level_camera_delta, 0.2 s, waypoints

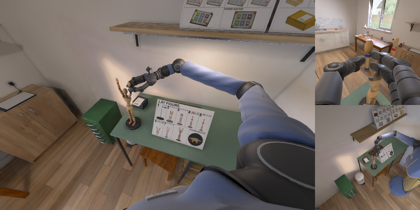R -167 384 553, -85 19 -50, -51 -2 86, 10, tips 0 -16 177, 15 16 178, -15 16 179. Base. Head -22 44. Camera 780, 0 69 72, 100 0 0

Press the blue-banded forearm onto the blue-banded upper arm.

R500500500500500500505t500497500i500503500m500503500 B500500500
